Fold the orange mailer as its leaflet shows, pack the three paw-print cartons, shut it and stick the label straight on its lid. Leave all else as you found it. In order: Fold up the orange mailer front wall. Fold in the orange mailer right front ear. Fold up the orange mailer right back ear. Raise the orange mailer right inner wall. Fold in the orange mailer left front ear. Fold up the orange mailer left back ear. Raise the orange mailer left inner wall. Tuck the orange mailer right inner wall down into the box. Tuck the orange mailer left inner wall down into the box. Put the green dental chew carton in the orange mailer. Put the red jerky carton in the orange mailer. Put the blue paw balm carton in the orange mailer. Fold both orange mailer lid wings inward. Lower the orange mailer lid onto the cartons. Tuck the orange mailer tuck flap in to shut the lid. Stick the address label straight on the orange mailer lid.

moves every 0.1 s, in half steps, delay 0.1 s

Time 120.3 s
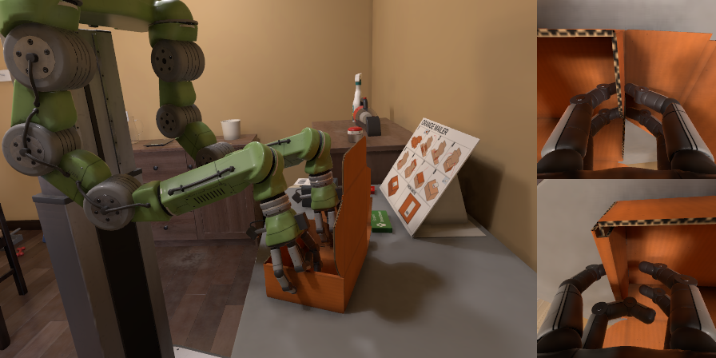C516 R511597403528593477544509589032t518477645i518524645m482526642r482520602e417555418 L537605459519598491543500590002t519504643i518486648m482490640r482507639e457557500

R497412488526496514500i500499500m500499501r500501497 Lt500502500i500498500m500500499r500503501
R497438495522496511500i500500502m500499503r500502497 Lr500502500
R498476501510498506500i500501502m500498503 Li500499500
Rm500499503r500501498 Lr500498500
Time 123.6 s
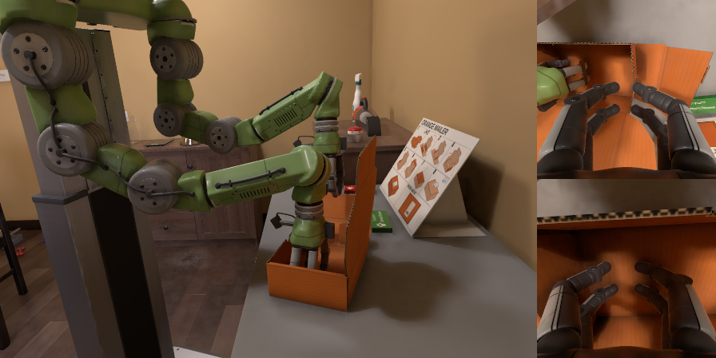C516 R516608421499600499542501591032t519472646i518520645m482520645r482478645e440549419 L534573462500598481542517589018t519516647i518482646m482483646r482515646e467538499

Ri500511502m500511502r500492502
Rt499500502i500510502m500510502 L503502497
Ri500509502m500508502r500493501 L505502497
Ri500508502m500507502 Lm500499500
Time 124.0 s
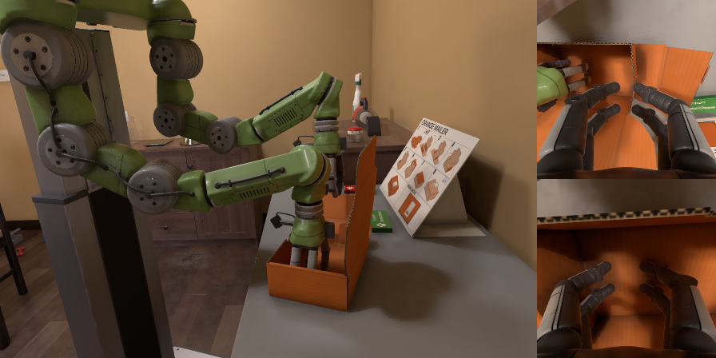C516 R516608421500600499542501591039t519472647i518527646m482527646r482473646e440549419 L534573462500598481542517589018t518517647i518483646m482484646r482516646e467538499

Rr500495501
Ri500507502
Rm500506502
R494526500502498499500
Rt499500500r500498501
Rr500499501
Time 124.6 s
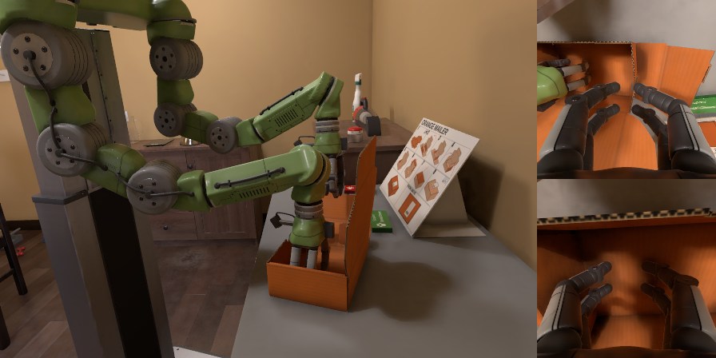C516 R516608421500600500542500591041t519472647i518529646m482529646r482470647e440549419 L534573462500598481542517589018t518517647i518483646m482483646r482516646e467538499

Ri500506502
Rm500505502
Rt499499500r500500501
L502500501t500501500i500498500m500499500r500502500
Rr500501501 L507500525497500503500t500507500i500493500m500493500r500508500
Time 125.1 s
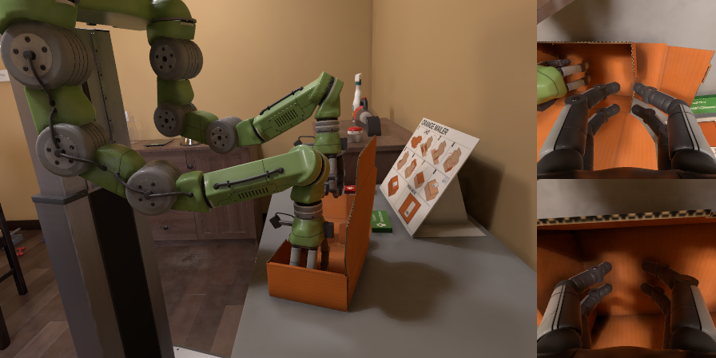C516 R516608421501600500542500591041t518472647i518529646m482529647r482470647e439549419 L534573462500598482542517589018t518517647i518483646m482483646r482516646e467538499

L516502560493500504500t500512500i500487500m500488500r500513500
Ri500505502r500502501 L524502581489500507500t500516500i500484500m500484500r500517500
Rt500499501 L529502585488500509500t500515500i500485500m500485500r500515500
Rr500503501 L535504586488500509500i500490500
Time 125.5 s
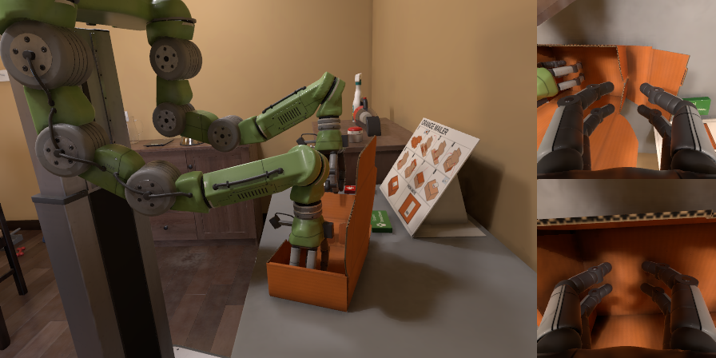C516 R516608420501600500542500591041t518472647i518529647m482529647r482470647e439550419 L537573472497597477541522588041t518529647i518472647m482472646r482528646e468537503

Rm500504502 L542508586488500509500
Rt501499500m500504501 L549514588490500509500
Rr500504501 L554522591490500511500
L550530584490500511500
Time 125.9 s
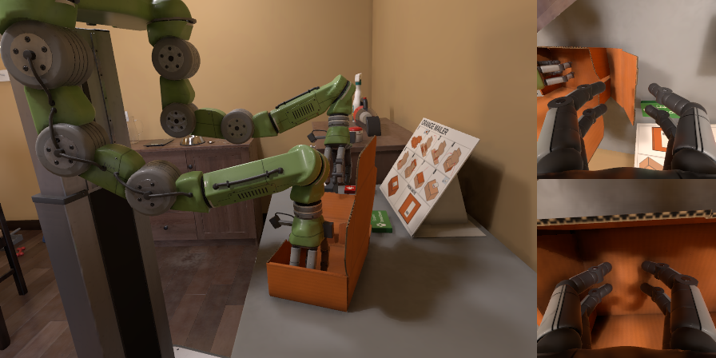C516 R516608420501600500542500591041t518472647i518529647m482529647r482470647e439550419 L545574490490594468539533586060t518538647i518463647m482463646r482537646e476533510

Rr500505500e496508501 L544534573488500509500e554480539
Ri500504502 L532544549488500508500
L517554524487500506500
Rr500506500 L505572503487500506500
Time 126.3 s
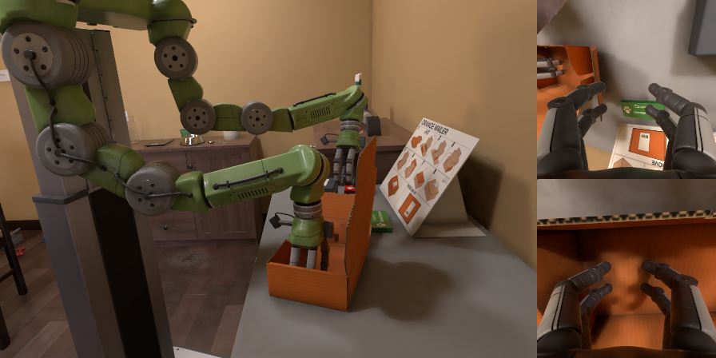C516 R516608421501600500542500591041t519471647i518528647m482528647r482470647e439550418 L553583506482589458536546581060t518538647i518462647m482462646r482537646e490531520

L499588490487500506500
Rt500501500r500507500 L490582472491498505500
L481562451496498501500
Rr500508500 L482534455
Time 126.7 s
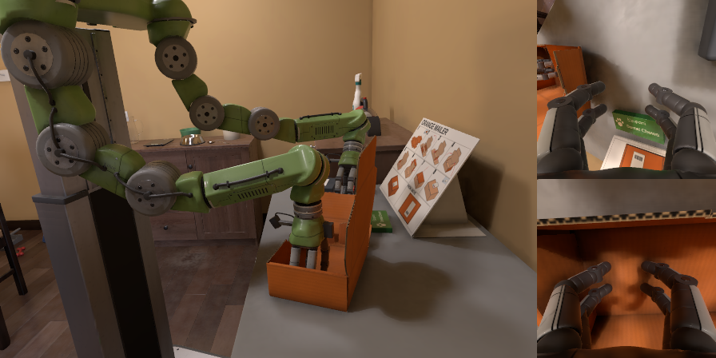C516 R516608421501600500542500591041t519471647i518528647m482528647r482470647e439550418 L553597504478584451534554577060t518538647i518462647m482462646r482537646e492536521

Ri500504501m500504500 L489514476
Rr500509499
Rm500503500 L502502499
Rt500499500
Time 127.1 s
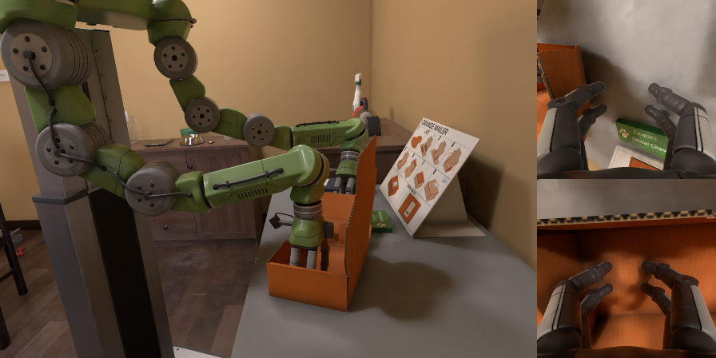C516 R516608420501600500542500591041t519473647i518529646m482529647r482471647e439550419 L550601498479584451534554577060t518538647i518462647m482462646r482537646e488539518

Rm500502501r500508500
Ri500503502m500502501
Rt499500500
Rr500503500
Rr500502500
Lt500496500i500495500m500495500r500497500
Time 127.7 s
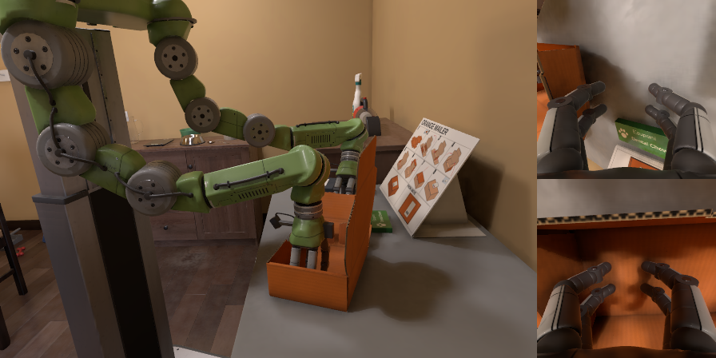C516 R516608421501600500542500591041t518472646i518528646m482528646r482475646e439550418 L550601498479584451534554577060t518538647i518462647m482462646r482537646e488539518

Rr500501500 Lt500486500i500482500m500482500r500489502
Rr500501501 Li500482500r500481497
Rt500500501r500500501 Li500485500m500486500r500481496
Rm500502502 Li500490500m500490500r500481495
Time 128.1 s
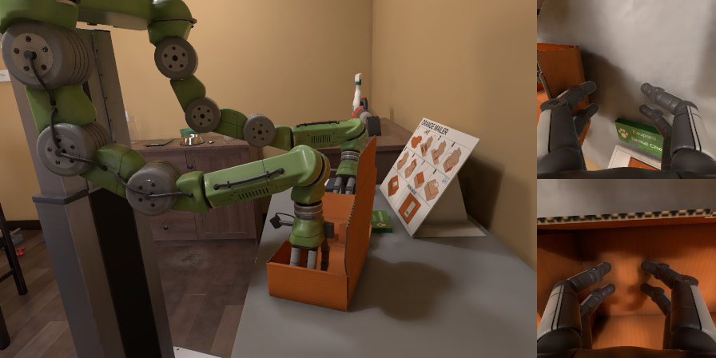C516 R516608421501600500542499591041t518472646i518528646m482528646r482475646e439550418 L550601498479584451534554577063t518526647i518447647m482447647r482524646e488539518

Rr500499502 Lr500482493
Ri500504502r500499501 Lr500483492
Ri500504502r500498501 Lr500484491
R493526498m500503501 Lr500485490
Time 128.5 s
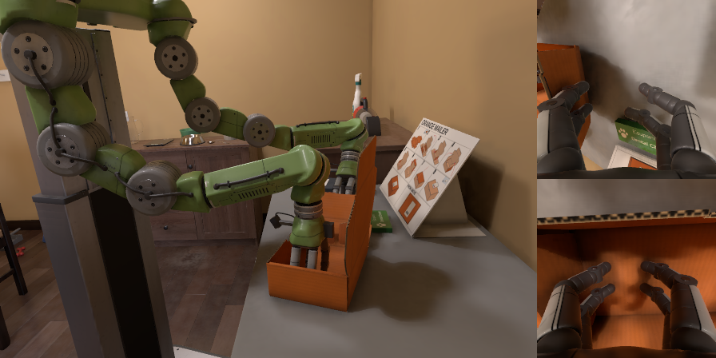C516 R516608421501600500542500591040t518471647i518528647m482528647r482474647e439550419 L550601499479584451534554577069t518524647i518439647m482440647r482503637e488539518

Rr500497501 Lr500485489
Rt500501500 Lr500486488
Lr500488488
Ri500505502r500496501 Lr500491489
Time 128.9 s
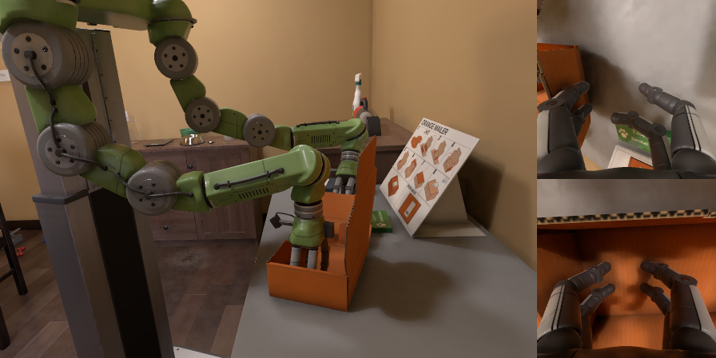C516 R516608421501600500542500591040t518471647i518527647m482527647r482474646e439550419 L550601499479584451534554577069t518524647i518439647m482439647r482483622e488539518

Rm500504501 Lr500494491
Rr500495501 L494480487r500497492
Rt500502500 L487452475r500499493
Rr500495501 L479438462500500500500r500499494
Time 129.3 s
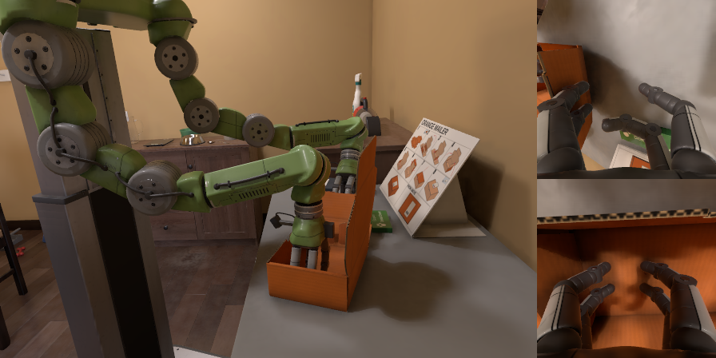C516 R516608421500600500542499591040t518471647i518527647m482527647r482474646e439550418 L550598497479584451534554577069t518524647i518439647m482439647r482478612e488539518

Ri500506502 L477442452r500500494
Rm500505501r500494501 L474452441501500502500r500500494
L472460435502500501500t500499500r500500494
Ri500506502 L478474450t500498499i500500499r500501494
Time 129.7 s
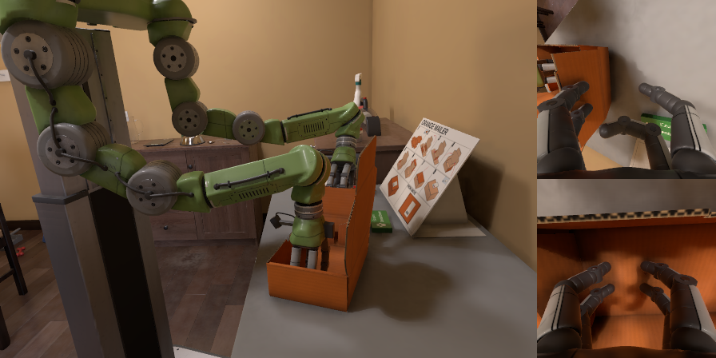C516 R516608421500600501541499591040t518471647i518527647m482527647r482473646e440550418 L544586485480585452534552578069t518524647i518439647m482439647r482477604e480536512

Rr500494502 L491488475t500497499r500501494
Rt500502500i500506502r500494502 Lt500497498
hold
Rt500502500r500493502 Lt500498498r500500499
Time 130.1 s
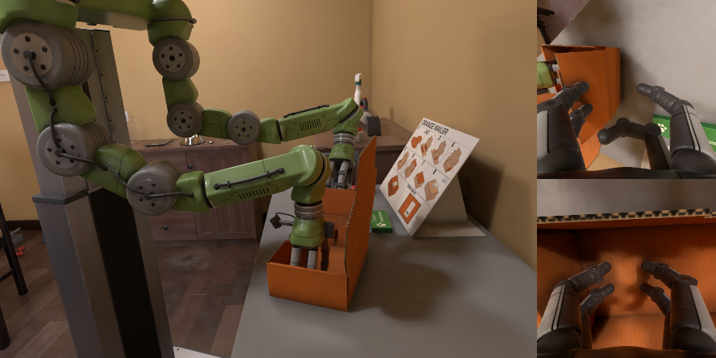C516 R516608421500600500541499591040t518472647i518528647m482528647r482473646e440550418 L543584482479585452534553578065t518521645i518439646m482440647r482478598e479535511

Rm500505501 Lt500497497
hold
Lt500498497
Rt500503500 Lt500498497m500499499
Ri500507502r500492502 Lt500498497
Lt500497497
L492496477503500497500
L478492450507498496500t500498498
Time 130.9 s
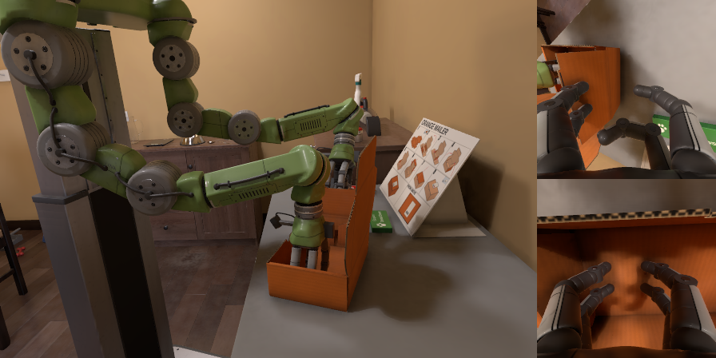C516 R516608421500600500541500591040t518472647i518528647m482528647r482473646e440550418 L543584482479585452534553578060t518515639i518439646m482439646r482478598e479535511

L470494436509498495500m500500501
Rr500491502 L472500433506500498500i500500501
Rm500504501 L476512442t500500499i500499501
L483526453
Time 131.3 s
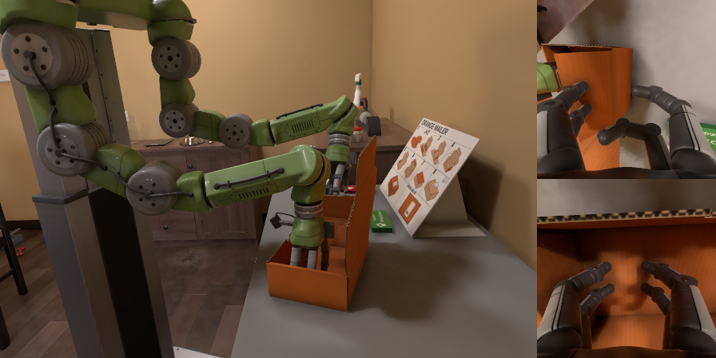C516 R516608421500600500541500591040t518472647i518528647m482529647r482473646e440550418 L537584470482588456535548581058t518514637i518440647m482440647r482478598e472538506

L498536469499500498500t500500499i500498500
L520540480502500493500i500497499
L518536483509500487500i500498499e497528490
Rm500503501r500491502e494504500 L504532476516498481500i500501499e475536486
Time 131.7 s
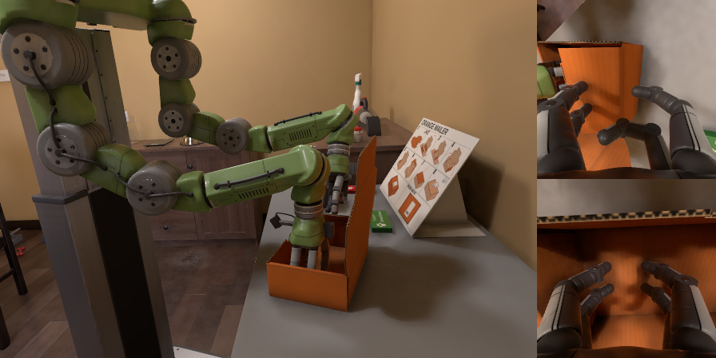C516 R516608421500600500541500591040t518472647i518528647m482529647r482473646e440550419 L538591464484589457536546581061t518514636i518436646m482439647r482478597e472542504

L490524470519498478500i500504500m500501500
Rr500491502 L487514468520498480500i500506500m500501499
Rt500503499 L489510476515498486500i500507502m500501499
Rr500490502
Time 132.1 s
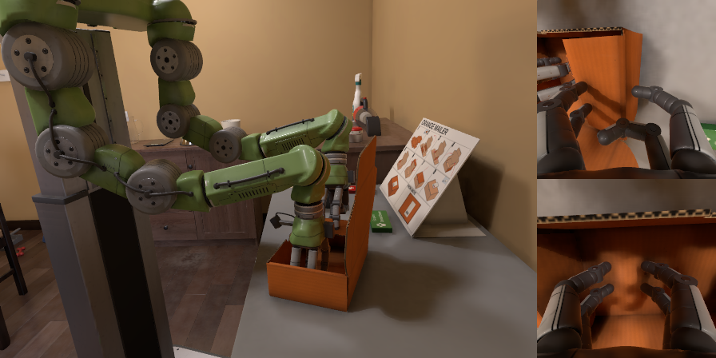C516 R516608421501600500541500591040t518472647i518528647m482529647r482472646e440549419 L537594459495594467540532586058t518514635i518439646m482440647r482478597e467546501

Lt500497496i500503503m500499500
Rt500499500m500503501 Lt500498497i500500503
Rt500498501 Li500497501
Ri500508502 Li500494499
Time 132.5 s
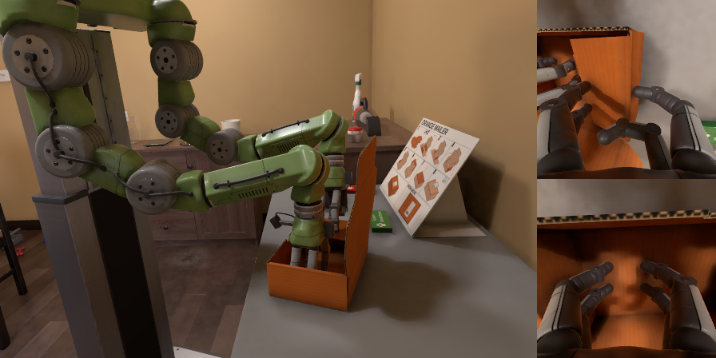C516 R516608421501600500541499591037t518474646i518527646m482528647r482471646e439549419 L536595458498595469541529587057t518515634i518442649m482439646r482478597e465547501

Ri500509502r500492502 Lt500497496i500505499m500509500
Rt500498500 Lt501497496i500514501m500520502
Lm500520501
Lt501495496m500520500
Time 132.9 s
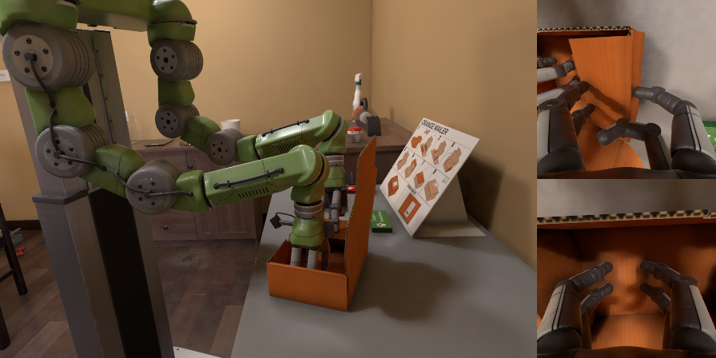C516 R516608421501600500541500591038t518474646i518527646m482528647r482471646e439549419 L536595458498595469541529587058t518515632i518442647m482447647r482478597e465547501

Rt500498500m500504501 Lt500493495m500520498
Ri500510502 Lt499492495i500506501m500520498
Rt500498501 Lt499490494i500505500m500519497
Rt500499501 Lt499488493m500519496
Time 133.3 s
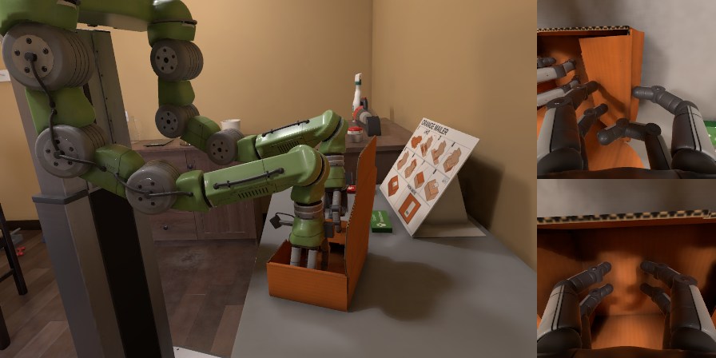C516 R516608421501600500541499591040t518471646i518527646m482528647r482471646e439549419 L536595458498595469541529586044t519514631i518454649m482468647r482478597e465547501

Rr500493503
hold
Ri500511502 Lt501502508m500488502
Rr500493502 Lt502503510m500481502
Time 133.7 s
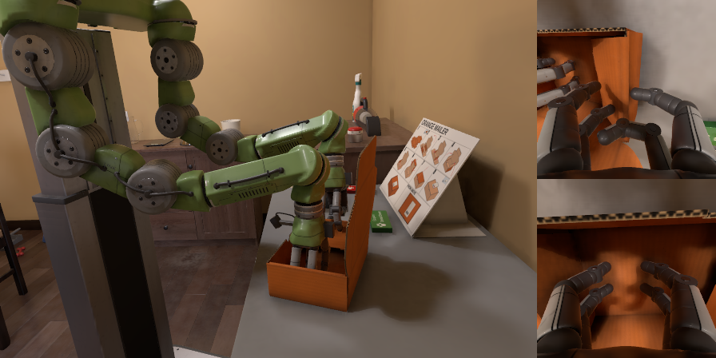C516 R516608421501600500541500591041t518471647i518528646m482528647r482471647e439549419 L536595459498595469541529586040t518511630i518456649m482476645r482478597e465547501

Lt504505512m500480502
Lt504504507m500482500
Rt500499500 L498510494512496484500t501500502i500503500m500498500
L496518493527492462500t498497497i500504500m500508500
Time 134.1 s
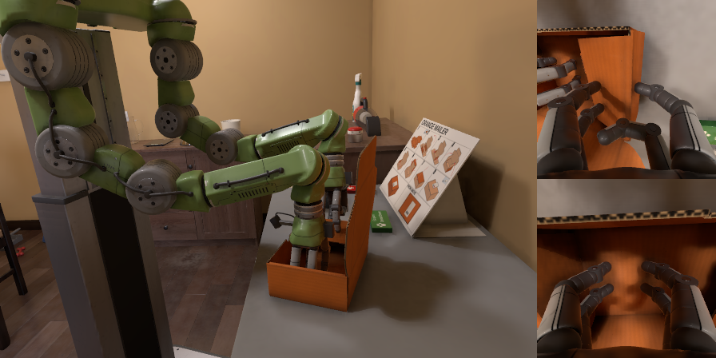C516 R516608421501600500541500591041t518472647i518528646m482529647r482472647e439549419 L536595458499595470541528587046t522518643i518456649m482454647r482478597e464548501

L492522494534488447500
Ri500509502 L494522493532484444500m500510499
L497516497522488459500
L499508498511494478500i500501500
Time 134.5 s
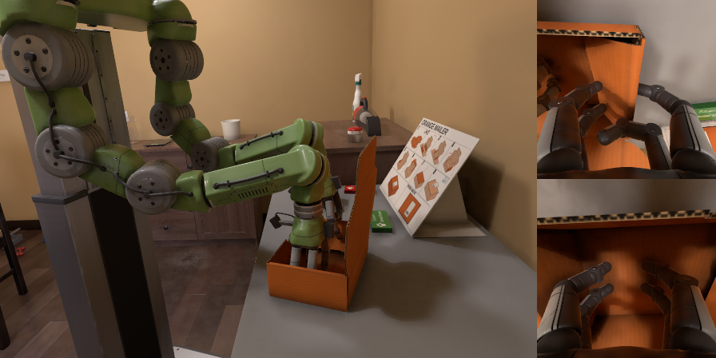C516 R516608421501600500541500591041t518472647i518529646m482529647r482472647e439549419 L536598458530595490538498592043t519517640i518458649m482463647r482478597e452554501

Rm500502500
hold
L501504498500500500500i500502498m500504500
Li500519498m500509502
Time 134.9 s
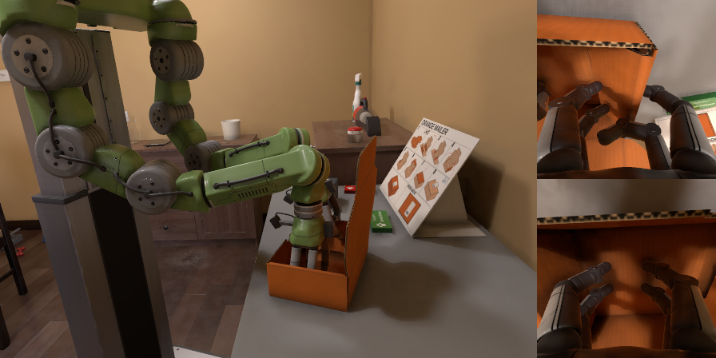C516 R516608421501600500542500591041t518472646i518529646m482529647r482472647e439549419 L536599458539592495535490593043t519517640i518458649m482467646r482478597e449555502

Lm500519496
Ri500508502m500501500 L502504499i500516499m500519495
Rm500500501 Lt500496499i500505500m500519494
Li500498501m500518493
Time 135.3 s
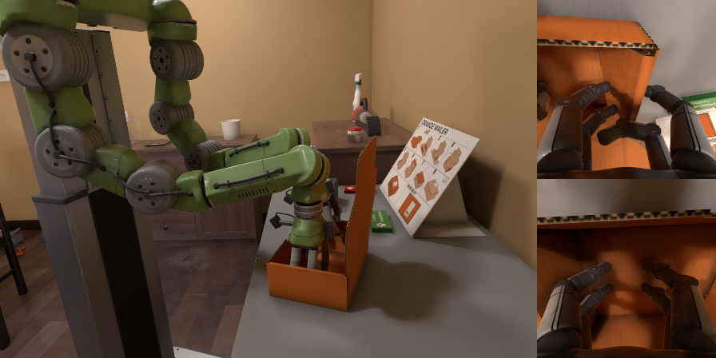C516 R516608421501600500542500591041t518472646i518529646m482530647r482472646e439549419 L536599458539592495536490593030t519518640i518472647m482481644r482478597e449555502

Lt500497499i500510498m500518492
Lm500517492
Rm500499500 Lm500517492
Lm500517491
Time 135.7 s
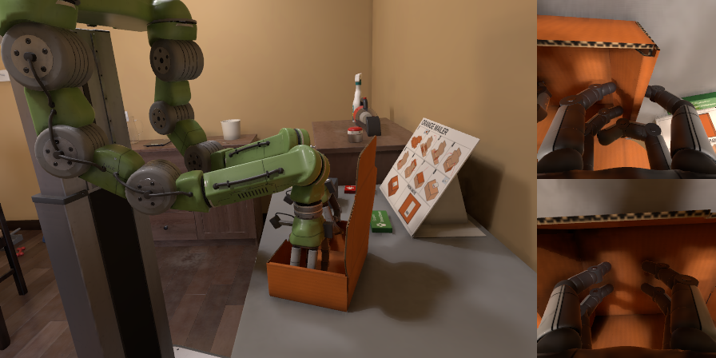C516 R516608421501600500541499591041t518472646i518529646m482529647r482472647e439549419 L536599458539592495536490593022t519518640i518481646m482489642r482478597e449555502

hold
hold
Ri500507503m500498501 Li500511500m500514495
Li500518493m500517491
Rm500498500 Li500518493m500516491
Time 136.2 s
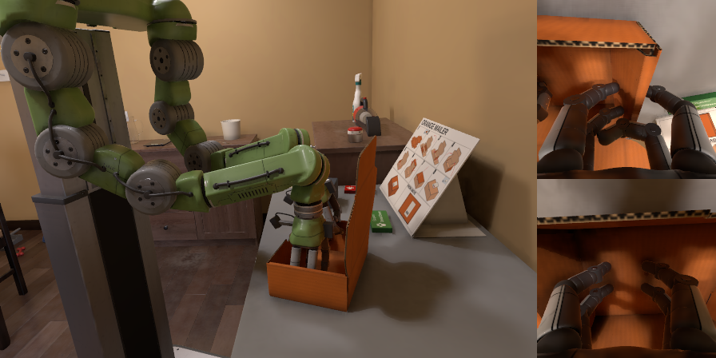C516 R516608421501600500541499591041t518472647i518528647m482529647r482472647e439549419 L536599458539592495536490593018t519519641i518485646m482491642r482478597e449555502

Rm500498500 Li500516493
Lt500493498i500514495m500513493
Li500513495
Ri500507502
Rt499500501
Rm500499499 Li500512495
hold
